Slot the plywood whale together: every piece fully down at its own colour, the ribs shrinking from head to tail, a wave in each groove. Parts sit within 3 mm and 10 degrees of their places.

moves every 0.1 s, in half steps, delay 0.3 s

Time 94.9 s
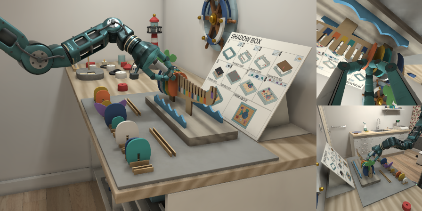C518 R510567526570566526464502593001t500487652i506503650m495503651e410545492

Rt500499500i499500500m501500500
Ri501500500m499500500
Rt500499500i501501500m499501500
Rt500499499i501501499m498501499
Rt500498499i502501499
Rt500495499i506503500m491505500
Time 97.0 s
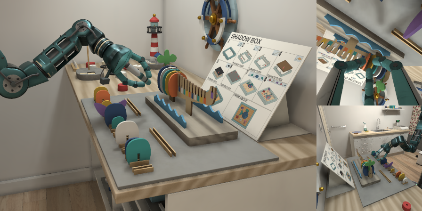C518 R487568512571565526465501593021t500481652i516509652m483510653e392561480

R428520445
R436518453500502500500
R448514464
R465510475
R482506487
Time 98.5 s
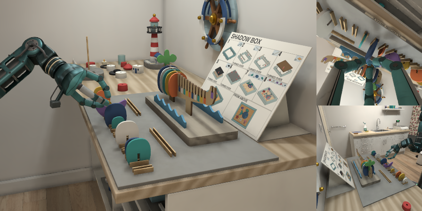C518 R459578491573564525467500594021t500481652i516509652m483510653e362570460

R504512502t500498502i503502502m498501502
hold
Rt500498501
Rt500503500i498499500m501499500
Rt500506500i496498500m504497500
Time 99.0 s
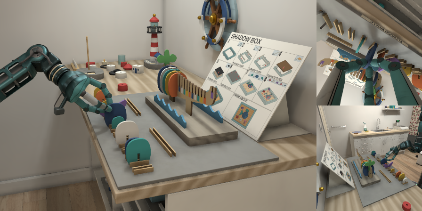C518 R460583492573564525467500595014t500484652i512507651m487507652e362570460

Ri496497500
Rt500501500i496498500m504497500
Ri500500499m505497499
Ri500500499m506497499
Rm505497499
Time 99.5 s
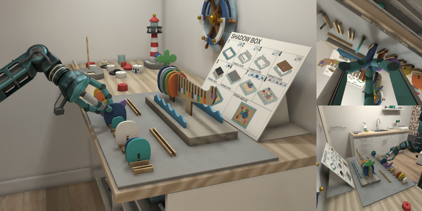C518 R460583492573564525467500595010t500487653i511507653m488507653e362570460

Rt500502499m501499499
Rt500512494i489494494m512493492
Rt500521488i478487485m522487483
R500498500t500527483i473484478m529483475
R503486500i477486481m527484477
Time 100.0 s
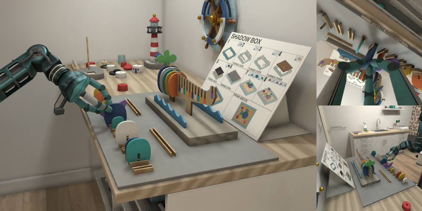C518 R460583492573564525467500595008t500485653i511506652m492505653e362570460

R507472504
R521456513t500526484i476486480m527484476
R541444525
R560438537
R571436545
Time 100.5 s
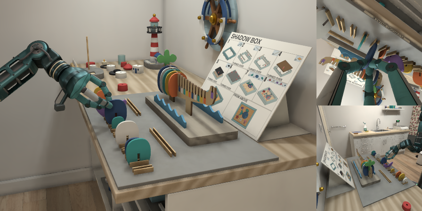C518 R461579492573564525467500595001t500487652i506503649m495503651e363570461

R578438550
R581440553
R582442551
R582442551
R582446551
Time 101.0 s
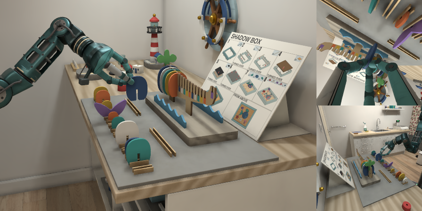C518 R479563503573564525467500595001t500487652i506503649m495503651e384565474

R582450551
R580460545
R570472538
R552486525
R534498515500500500500
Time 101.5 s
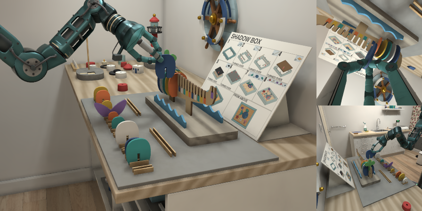C518 R502548517573564525467500595001t500487652i506503649m495503651e406549488

R517502506
hold
hold
hold
R499506499499500501500
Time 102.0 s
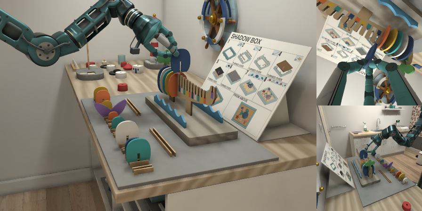C518 R512546522572565525467500595001t500487652i506503649m495503651e415539493

R497514500
R497524500497502500500
R499532499
R499542499500498500500
R499550499
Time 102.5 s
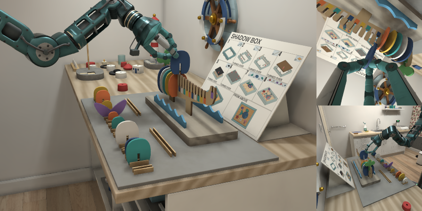C518 R512548522572565524467501595001t500487652i506503649m495503651e415539493

R500554497500496500500
R501550499500496500500
R501546499500496500500
R500538500500496500500
R500528500
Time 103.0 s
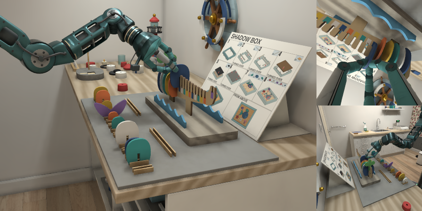C518 R512560522572565525466502594001t500487652i506503649m495503651e412544491

R500518500
R500510500
hold
hold
Rt500514493i487493491m515491490
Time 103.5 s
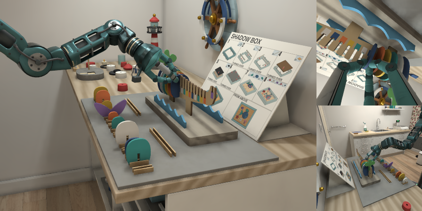C518 R512568522571565526464502593001t500487652i506503649m495503651e410546489

Rt500499500i499500500m501500500
Ri501500500m499500500
R500502500t500499500i501501500m499501500
Rt500499499i501501499m498501499
Rt500498499i502501499m498501499
Rt500495499i505503501m491505500
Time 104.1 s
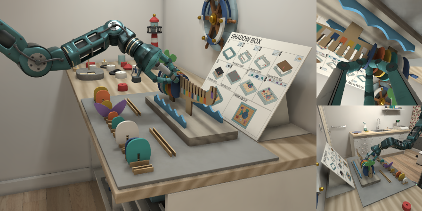C518 R512568521571565526464502593004t500484653i507504650m494504652e410546489

R501500501500498500500t500496500i507504502m489506501
Rt500499501i506504503m488507503
Rm488507504
R494496503t500502500i502501501m489506504
R484490498m489506504
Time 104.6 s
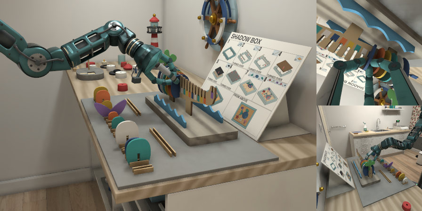C518 R512568521571565527464501593014t500480652i512507650m490506649e410546489

R472488485
R457488467m494504503
R447492442m501499501
R444502421500502500500m506497499
R447512407m507496498
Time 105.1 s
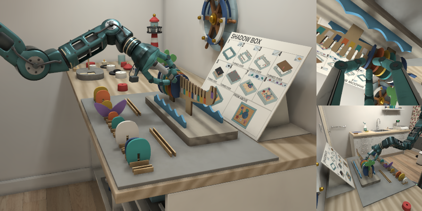C518 R509567519571565527463501593024t500481653i516509652m479512653e408549487

R450516407503502500500
R451518408
R451518411
R451518411500502500500
R452520410
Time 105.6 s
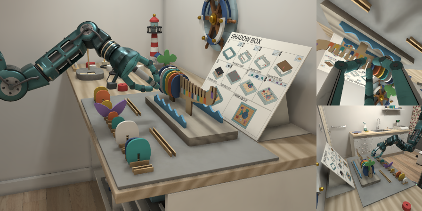C518 R495568499571565527464501593021t500481652i516509652m483510653e394561475

R452520410
R452520410501502499500
R455518416
R458516424
R467512440
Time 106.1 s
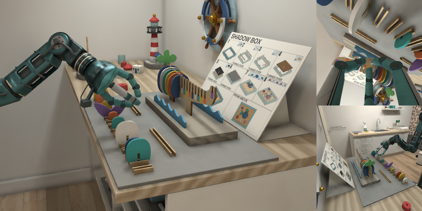C518 R481573475571565527465500594021t500481652i516509652m483510653e378568462

R478508460
R489504477
hold
hold
hold
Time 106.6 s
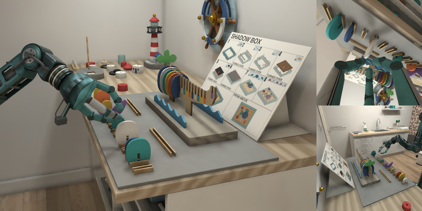C518 R471576457572564527466499594021t500481652i516509652m483510653e365570458

hold
R503512503500502500500
R507524504499504501500
R507528504499504501500t500504499i495497498m505497498
R508524503t500501500i499499500m502499500
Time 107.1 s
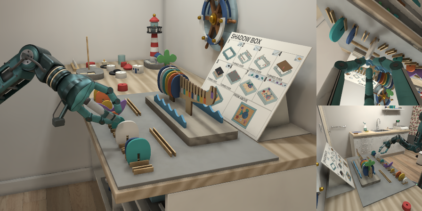C518 R471577456572564526466500594021t500481652i516509652m483510653e364570458

R507520502t500503499i496498499m504498499
R506514503t500499501i501501501m499501501
R503508503
hold
hold
